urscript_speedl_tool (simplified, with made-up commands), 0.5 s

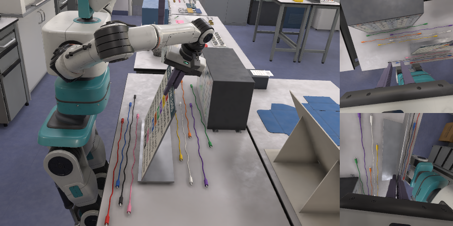R 21 486 1031, -34 91 24, -94 -34 -4, 4. L -19 326 1370, 0 100 0, 3 0 -100, 30. Base. Camera 1593, 3 48 87, 100 -5 0

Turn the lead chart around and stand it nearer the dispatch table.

right: speedl(in_tool([0.028, -0.033, -0.079, 0.13, -0.19, 0.48]), a=5)
right: rq_move(254)
left: speedl(in_tool([0.000, 0.000, 0.000, 0.00, 0.00, 0.00]), a=5)
left: rq_move(196)
set_base([0.000, 0.000, 0.000])
